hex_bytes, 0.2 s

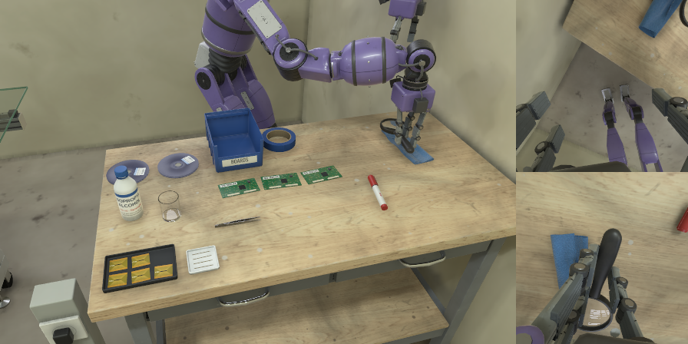R 430 635 997, 5 100 1, -99 5 -13, 21. L 470 486 1334, 0 100 0, -52 0 -85, 128. Camera 724, 0 61 79, 100 1 0

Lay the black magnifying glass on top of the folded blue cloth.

6CA6338468087F5650FF7800801800800800800000
